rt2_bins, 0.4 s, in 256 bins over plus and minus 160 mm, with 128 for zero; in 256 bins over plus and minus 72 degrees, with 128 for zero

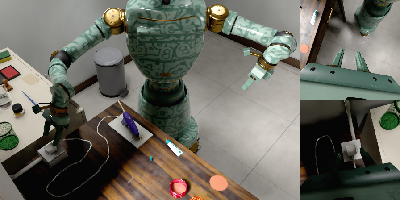R 624 -484 114, 34 -36 -87, -70 -71 2, 60. L 468 316 230, -14 -33 -93, -81 58 -9, 36. Camera 1386 -71 1040, -72 -1 -69, 1 100 -3

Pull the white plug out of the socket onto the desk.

0 129 124 106 128 128 128 117 128 128 128 128 128 128 172
